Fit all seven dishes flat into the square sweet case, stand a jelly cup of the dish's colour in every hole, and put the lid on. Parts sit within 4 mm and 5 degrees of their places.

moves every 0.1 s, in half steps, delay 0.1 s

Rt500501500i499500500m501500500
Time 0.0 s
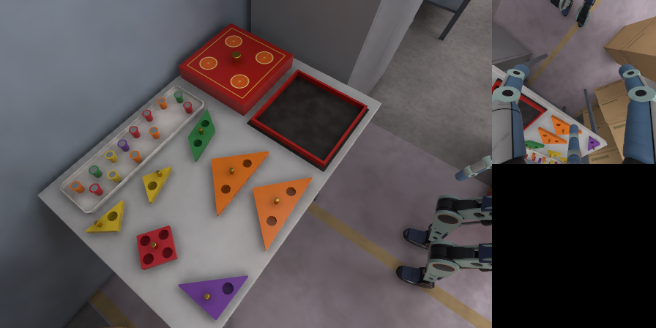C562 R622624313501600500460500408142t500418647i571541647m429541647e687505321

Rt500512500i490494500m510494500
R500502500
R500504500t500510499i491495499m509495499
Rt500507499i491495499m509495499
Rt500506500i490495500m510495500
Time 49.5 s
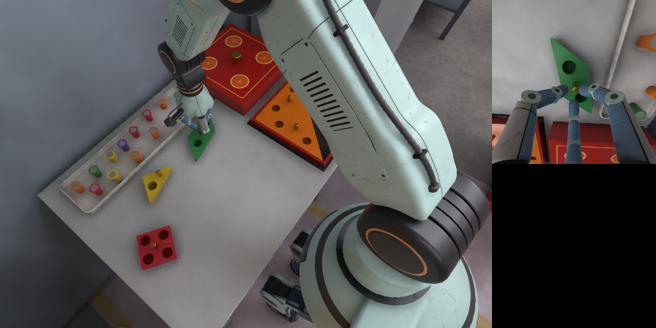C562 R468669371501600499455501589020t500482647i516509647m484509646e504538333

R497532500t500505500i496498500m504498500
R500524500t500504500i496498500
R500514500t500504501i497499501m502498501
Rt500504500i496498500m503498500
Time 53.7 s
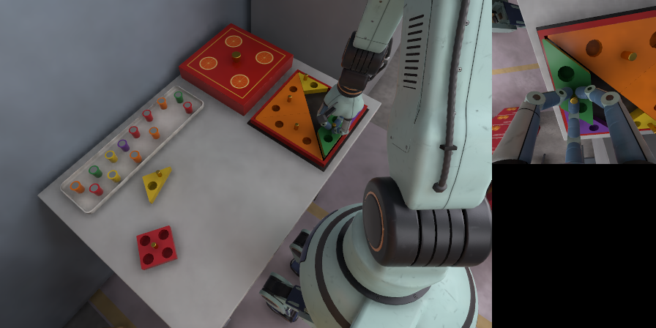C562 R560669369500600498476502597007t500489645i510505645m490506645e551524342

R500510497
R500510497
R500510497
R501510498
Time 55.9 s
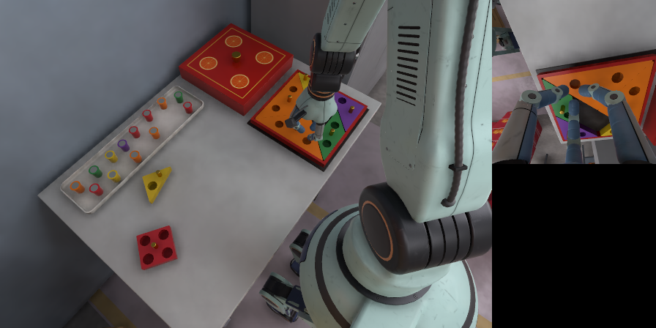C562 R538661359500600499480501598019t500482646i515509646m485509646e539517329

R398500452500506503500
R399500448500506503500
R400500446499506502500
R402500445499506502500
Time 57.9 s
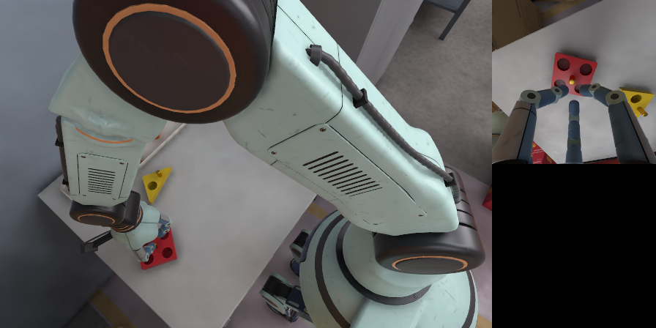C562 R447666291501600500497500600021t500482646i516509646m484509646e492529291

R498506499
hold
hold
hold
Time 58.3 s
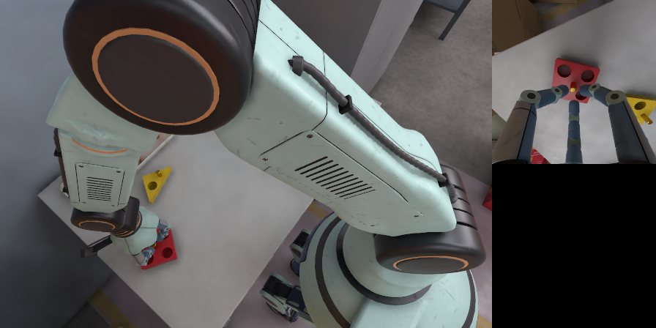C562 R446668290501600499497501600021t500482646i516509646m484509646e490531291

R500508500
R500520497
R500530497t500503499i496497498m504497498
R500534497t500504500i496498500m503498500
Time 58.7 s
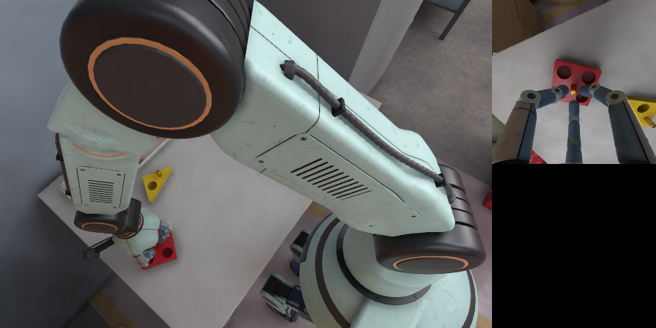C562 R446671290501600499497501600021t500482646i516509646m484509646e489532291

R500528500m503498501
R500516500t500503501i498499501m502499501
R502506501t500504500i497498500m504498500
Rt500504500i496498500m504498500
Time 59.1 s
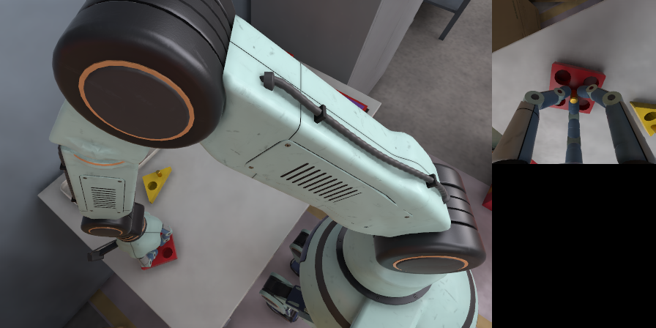C562 R446675290500600499497501600012t500486646i512507646m488507646e486536291

R500506500t500504498i495497497m505497497
R500504500t500508496i489494494m510494494
R500490500t500512493i485491490m515491490
R503472502
R513446512
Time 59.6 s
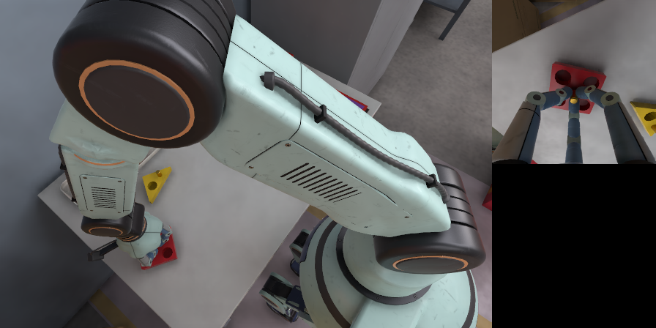C562 R446675290501600499497501600007t500489646i510506646m490506646e486535291

R527430527
R547440547500502500500
R566464566500504500500
R574484575501504498500
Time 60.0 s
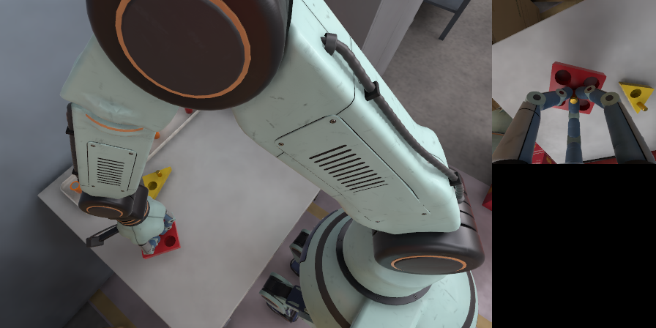C562 R452663295500600499498501600007t500489646i510506645m490506645e496525294

R575494578501504498500
R575500578501504498500
R575500578501504498500
R576500576501504498500
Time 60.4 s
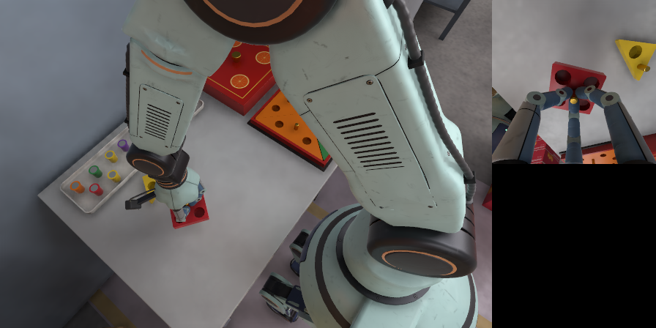C562 R468660312500600499501501600007t500489646i510506645m490506645e506520302

R576500576501504498500
R577500577500504500500
R575500578500504500500
R575500578501504498500
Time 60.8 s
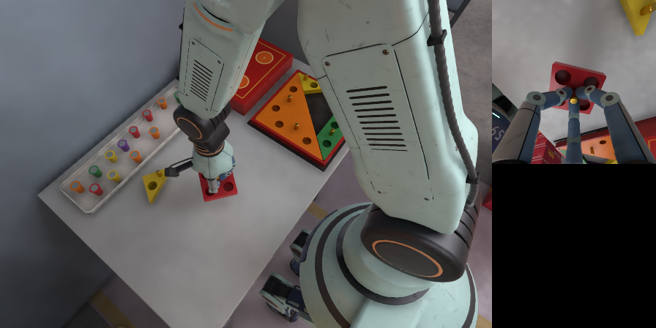C562 R484660328500600499504501600007t500489646i510506645m490506645e514518310

R575500578504506498500
R577502577
R577502577501504498500
R577500577501504498500
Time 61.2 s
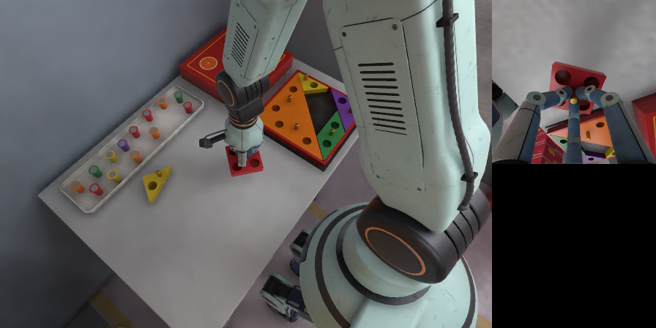C562 R501661344499600499507501600007t500489646i510506645m490506645e521517319

R576500579501504498500
R576500579501504498500
R576500576501506498500
R576500576
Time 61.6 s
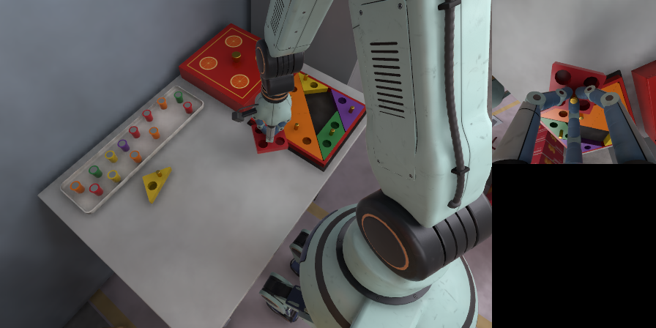C562 R517661361499600499510501599007t500489646i510506645m490506645e530519327

R576500576501504498500
R575502578501504498500
R576502579501504498500
R577502577501504498500
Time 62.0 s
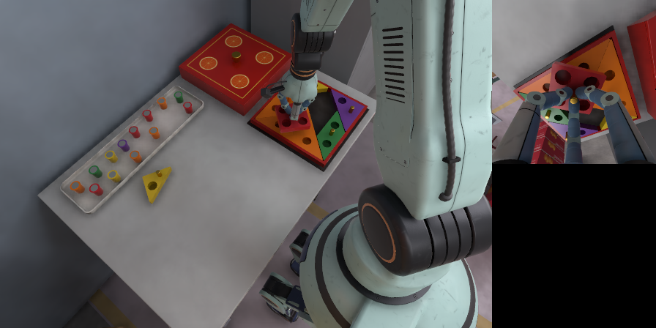C562 R534661377499600499514501599007t500489646i510506645m490506645e538522336

R576504576501504498500
R571514572501504498500
R564524565
R542530544
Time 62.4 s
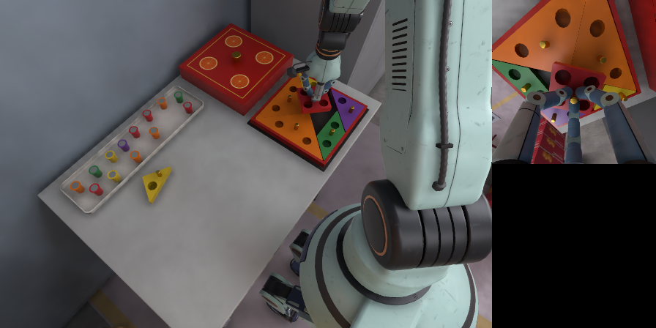C562 R550662394499600499517501599007t500489646i510506645m490506645e547528345

R521528523
R507518508
hold
hold
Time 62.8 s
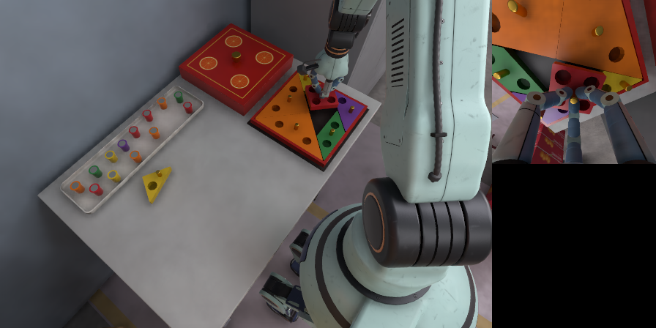C562 R556668400499600499517501599007t500489646i510506645m490506645e550534351

hold
hold
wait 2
R502500501498500499500
R502502501497500500500
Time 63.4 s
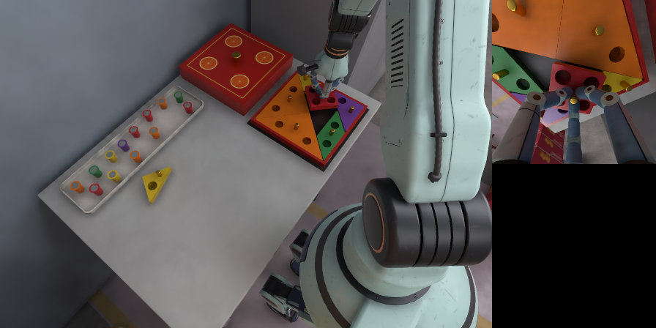C562 R556668400500600500517500599007t500489646i510506645m490506645e550534351

R500506503497500500500
R499508502
R500510500i487491491
R500510500
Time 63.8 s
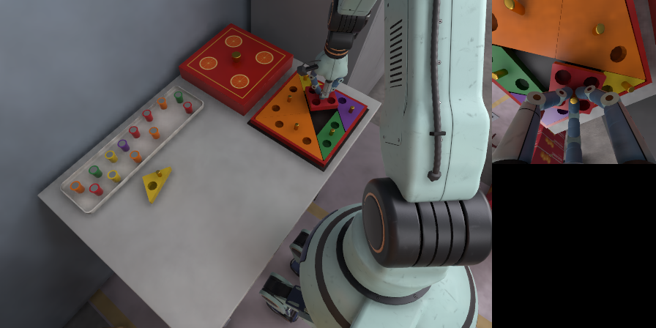C562 R556669400500600498517502598007t500489646i510506645m490506645e550535352

R500510500
R500510500
R500512500
R499512502
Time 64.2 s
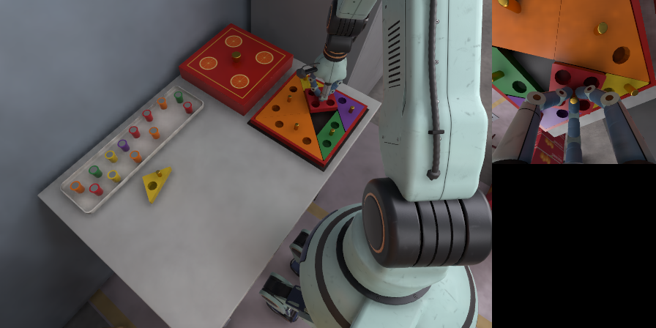C562 R556671400500600498517502598007t500489646i510505645m490506645e550536353

R499510502
R500510500
R501508498
hold
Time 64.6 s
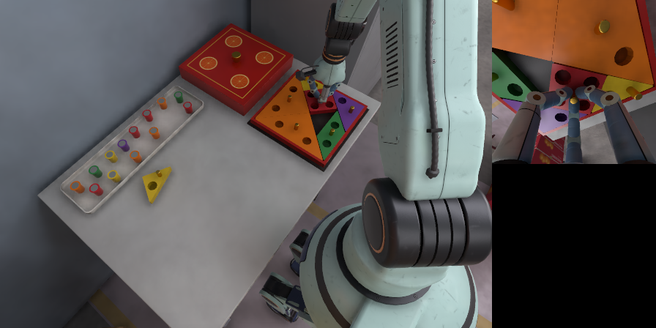C562 R556674400500600498517502599007t500489646i510505645m490506645e550538355

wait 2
Rt500510495i488492492m513492492
Rt500505498i494496497m506496497
R500500500t500499500i501500500m499500500
R500498500t500498500i502501500m498501500
R500496500t500496500i503502500m497502500
R500482500
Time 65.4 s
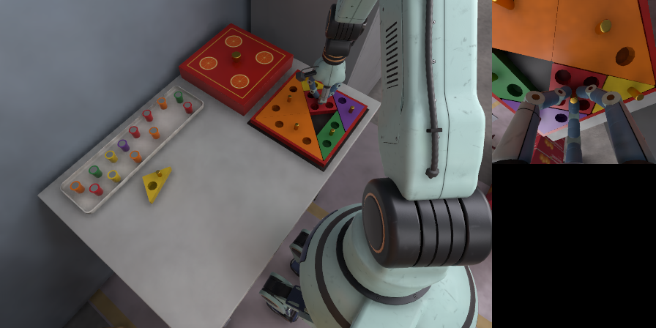C562 R556674400500600498517502598011t500487646i512507646m488507646e550538355

R497464498i502501500m498501500
R472448484t500498500i502501500m498501500
R443444470i502501501m498501501
R419458458t500498501i502501501m498501501
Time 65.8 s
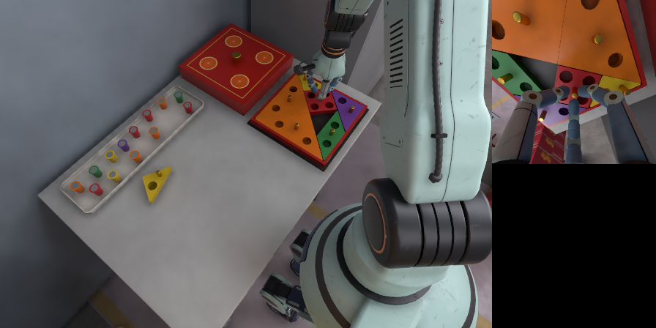C562 R552665398500600498517502598017t500484646i514508646m486508646e549533350

R408478449
R402492447
R402498447499498502500
R400500446
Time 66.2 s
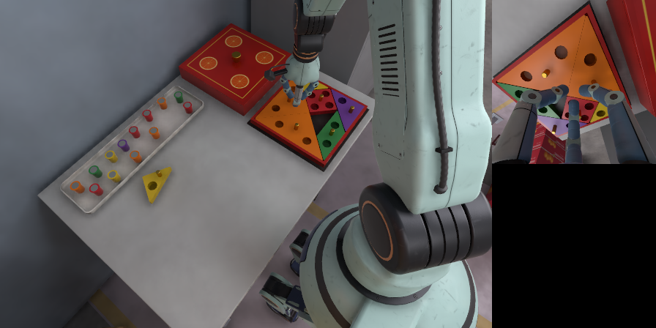C562 R532661387500600498517502599020t500482647i515509647m485509647e539526341

R400500446
R400500446
R400500446
R402500447
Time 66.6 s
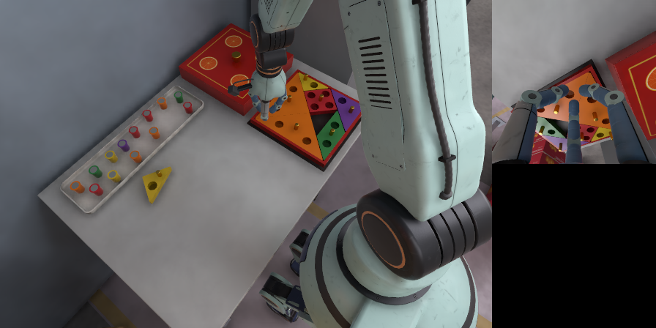C562 R511661376501600498516502599020t500482647i515509647m485509647e528524335

R400500446502498501500
R400500446
R402500445
R400500446
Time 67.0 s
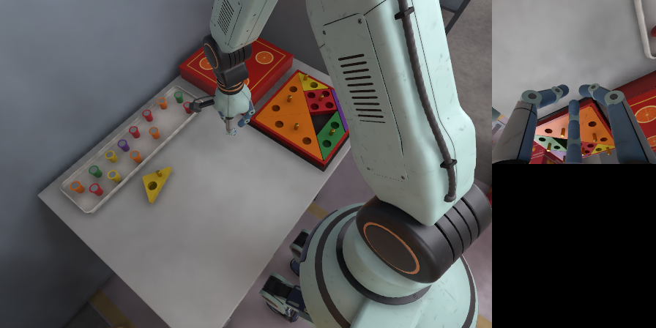C562 R489661364501600499515500599020t500482647i515509647m485509647e518524328

R400500446
R402500447
R402500445
R400500446
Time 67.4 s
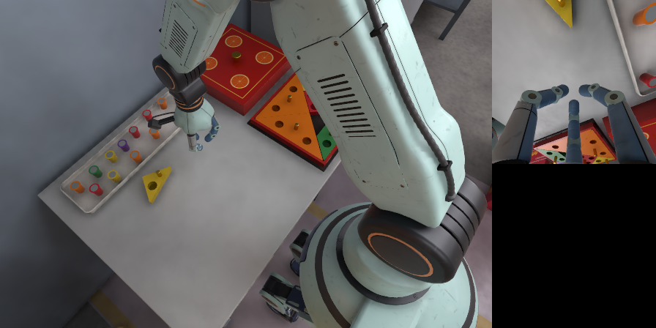C562 R468661352501600499515500599020t500482647i515509647m485509647e508527322

R403504446
R406516448
R416528455
R443534470
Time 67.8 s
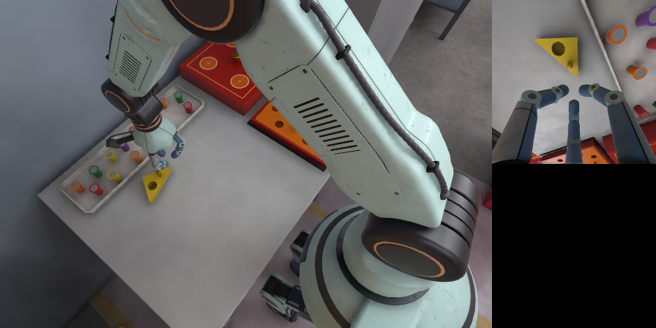C562 R447663341501600499515500599020t500482647i515509647m485509647e497533316

R474532485500498503500
R494520495
R500506500
hold
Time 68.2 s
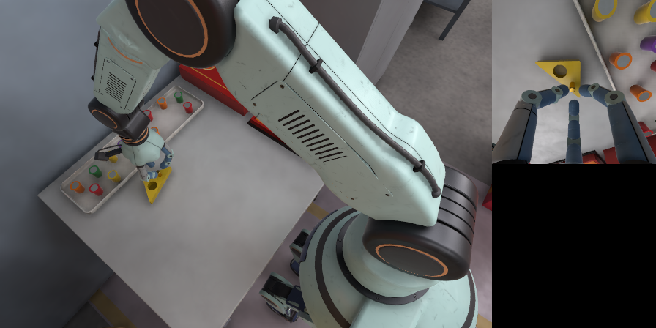C562 R441669338500600500515500599020t500482647i515509647m485509647e491539315

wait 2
R500500497
R499504494
R501510496
R501518498
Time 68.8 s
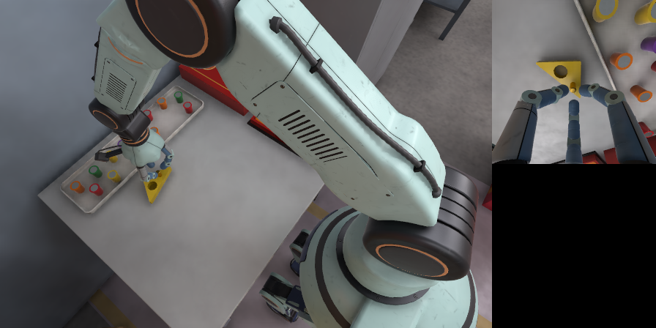C562 R441669337500600500515500599020t500482647i515509647m485509647e491539315

R500526500
R500530500t500506500i496498500m504498500
R500524500
R500514500t500506500i496497500m504497500
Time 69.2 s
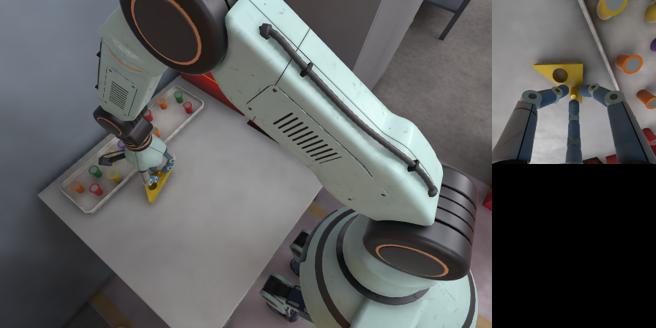C562 R441674337500600500515500599018t500483647i515508647m485509647e489542316

Rt500504500i496497500m504497500
R500504500t500505498i494497497m505497497
Rt500509495i489494493m511494493
R500502500t500511493i486492490m514492490
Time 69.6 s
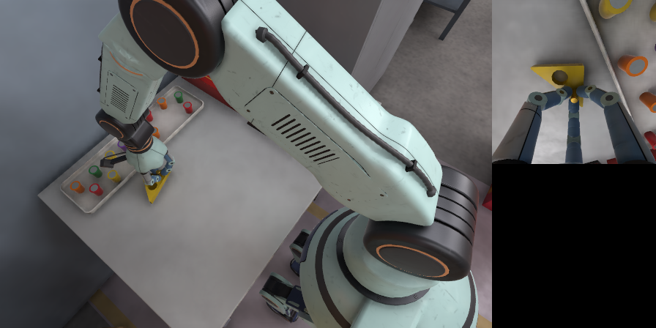C562 R441675337500600499515501599009t500488647i511506647m489506647e488543316

R500486500
R503466502t500510494i486492491m514492491
R520442510t500511494
R541430518500502500500
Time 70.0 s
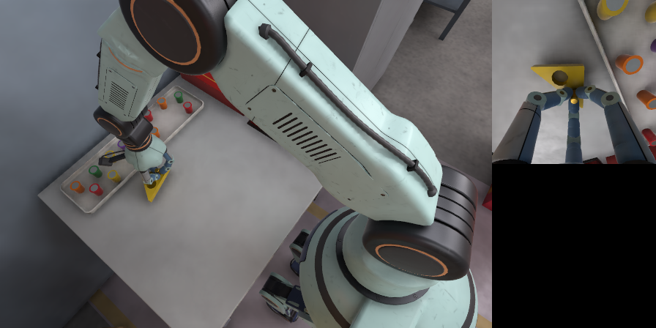C562 R441672337500600500515500599007t500489646i510506645m490505645e490540315

R569442528500504500500
R590466537500506500500
R601486542500506497500
R602496543500508497500
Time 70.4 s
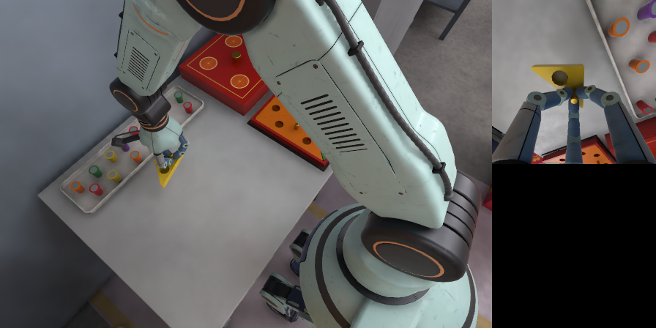C562 R455661343499600500517500598007t500489646i510506645m490505645e501529316

R602500543500508497500
R603500542500508500500
R605500543500508500500
R602500543501508498500
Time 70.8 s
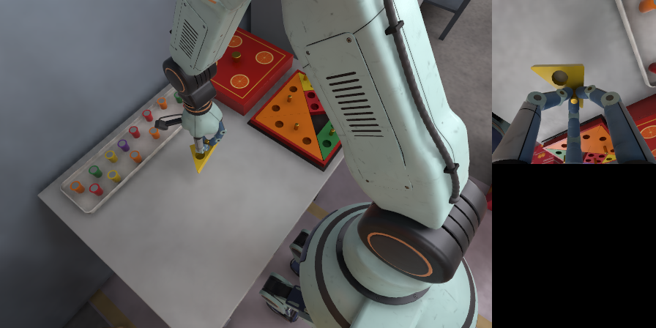C562 R478660352499600499523501597007t500489646i510506645m490505645e512524321

R602500543501508498500
R602502543501508498500
R604502545500508497500
R602500543500508497500
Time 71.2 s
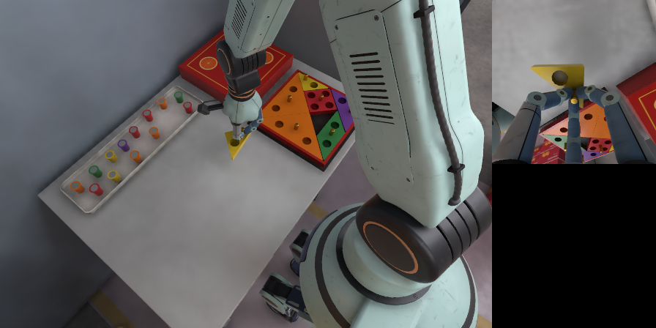C562 R500660361499600500529501596007t500489646i510506645m490505645e522521326

R605500543501508498500
R605500543501508498500
R604500545501508498500
R604500545501508498500
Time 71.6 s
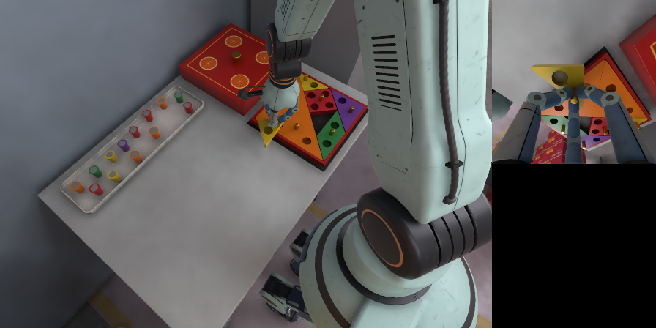C562 R523660370499600499535501594007t500489646i510506645m490505645e533520332

R602502543501508498500
R602506543500508497500
R599516541500506497500
R590526537501504498500
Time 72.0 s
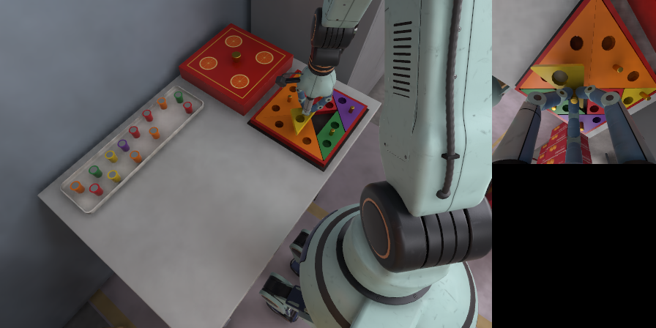C562 R545661380499600499540501592007t500489646i510506645m490505645e544522338

R561530528
R529530514
R509520504
hold
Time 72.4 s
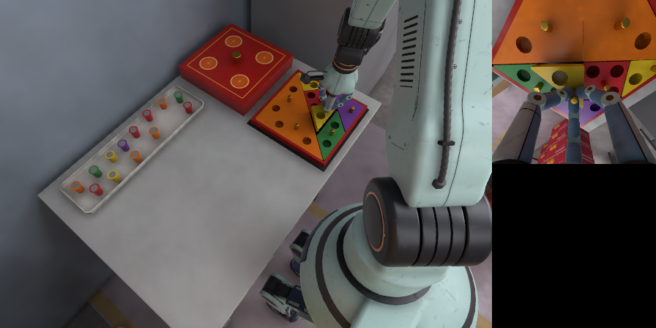C562 R559667386499600500542501591007t500489646i510506645m490505645e551527345

hold
hold
hold
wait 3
R500504500498498503500
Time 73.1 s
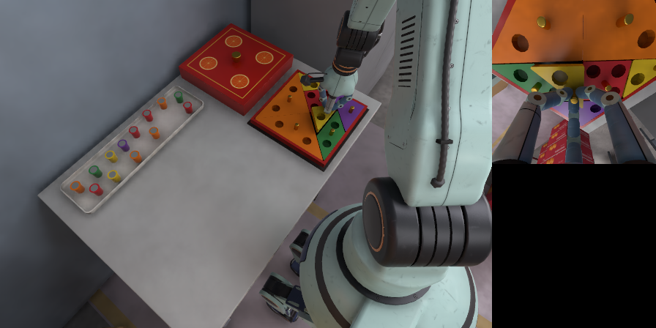C562 R559668386500600500542500591007t500489646i510506645m490505645e551528346

R500508500
R500510500497500500500
R500510500
R500510500
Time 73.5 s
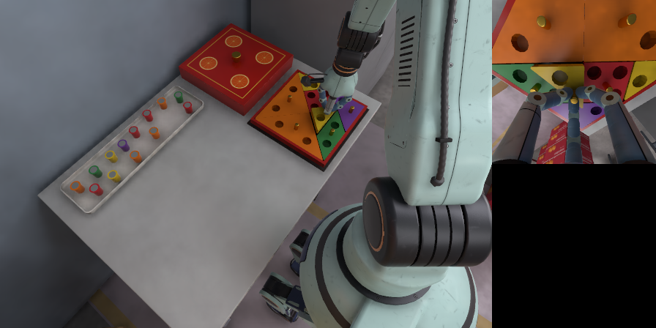C562 R559669386499600498541502591007t500489646i510506645m490505645e552529347

R500512500
R500512500
R500512500
R500510500
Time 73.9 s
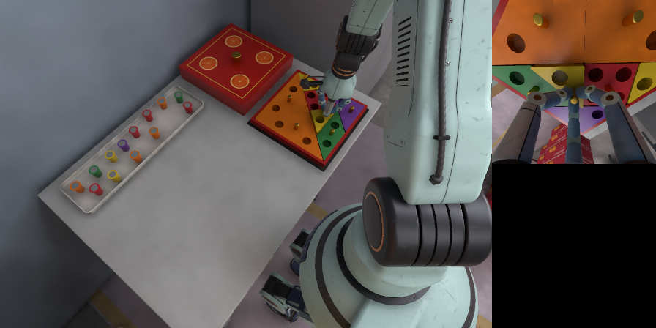C562 R559672386499600498541502591007t500489646i510506645m490505645e552531349

R500510500
R500510500
R500508500
hold
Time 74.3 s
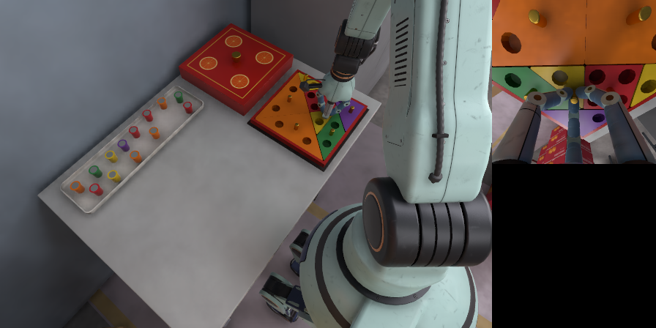C562 R559674386499600498541502591007t500489646i510506645m490505645e552533350

hold
Rt500508496i490494494m510495495
R500500500t500502499i497498499m503499499
Rt500499500i501501500m499501500
R500496500t500497500i503502500m497502500
R500482500t500496500i503502500m497502500
R496464499
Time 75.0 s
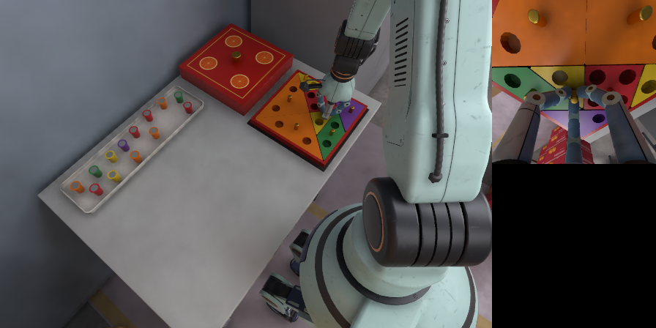C562 R559674386499600498541502591011t500487646i512507646m488507646e552532350

R471448496t500497500i502501500m498501500
R440442493t500493500i505503500m495503500
R413456490t500491501i507504501m493504501
R398476489i507504501
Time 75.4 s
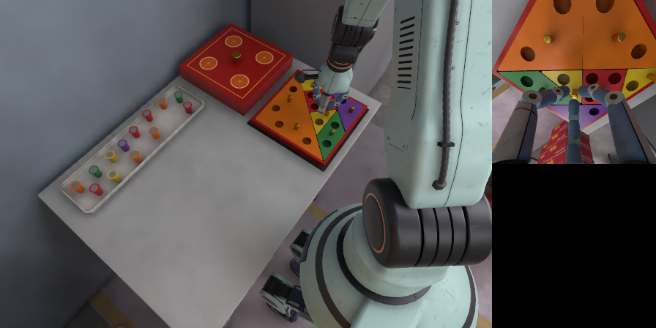C562 R553664385499600498541502591019t500482646i515509646m485508646e548525343

R391490489m496503501
R388498487
R388500487
R390500488500498503500
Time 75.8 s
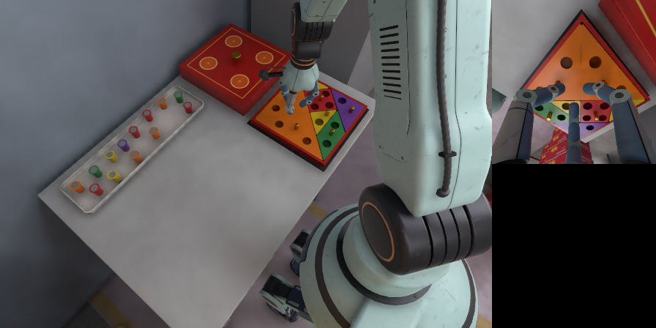C562 R530660382500600498541502591033t500476647i521512647m479512647e536524338

R390500488
R388500487502500501500
R388500487
R390500488
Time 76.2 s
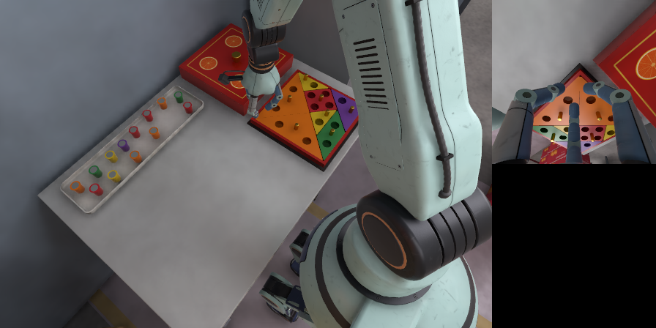C562 R505660380500600499541501591034t500475647i522513647m479513647e525526335

R390500488
R391500486
R391500486
R391500486500498500500
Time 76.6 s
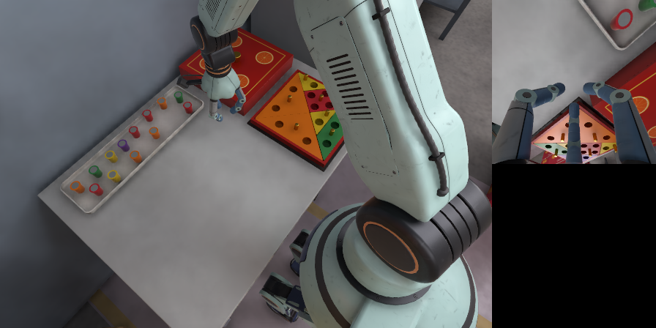C562 R481660377500600499541501591034t500475647i522513647m479513647e514530333

R390500488
R390500488
R391502486
R392506487
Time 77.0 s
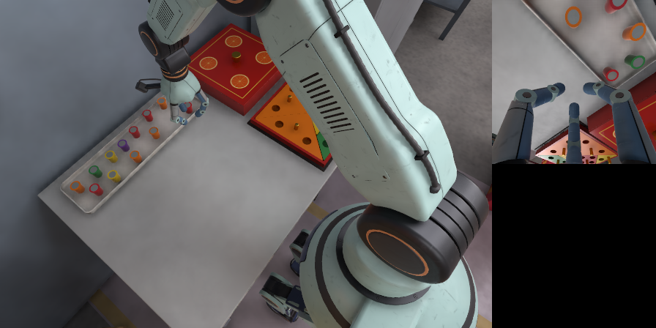C562 R457660374501600499540501592034t500475647i522513647m479513647e503538331

R398520489
R408536489
R445542494
R480538497
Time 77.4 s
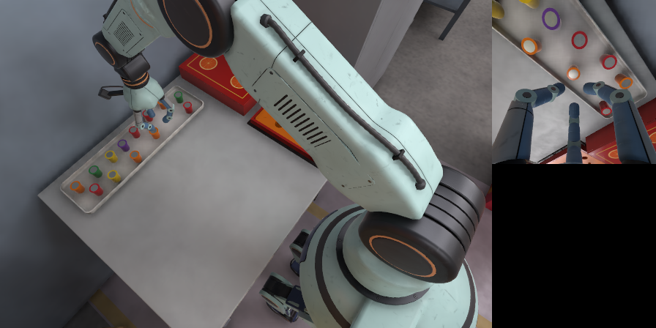C562 R435665372501600499540501592034t500475647i522513647m479513647e491551330

R497522500
hold
hold
hold
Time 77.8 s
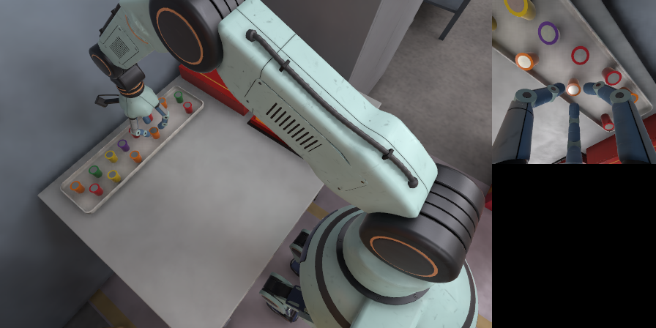C562 R432670371500600499540501592034t500475647i522513647m479513647e489556331

hold
R500506500
R500512497
R500518497
R500520500t500502499i498499499m501499499
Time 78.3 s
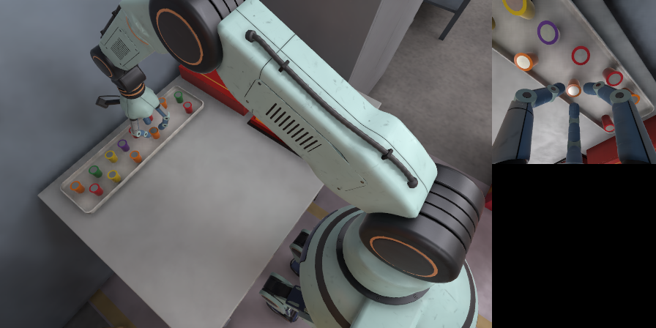C562 R432671371500600499540501592034t500475647i522513647m479513647e489556331

R500516500t500501500i499499500m501499500
R500510500t500505500i495497500m504497500
R500506500t500505500i492495500
R500504500t500505500i496498500m504497500
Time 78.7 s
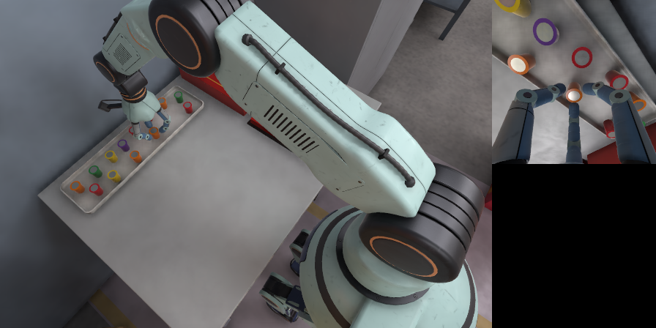C562 R432674371500600499540501592030t500477647i520512647m480512647e488558331

Rt500505500i498499500m505497500
R500498500t500503499i496498498m505498498
R500484500t500506496i491494495m509495495
R504466501t500506496i490494495
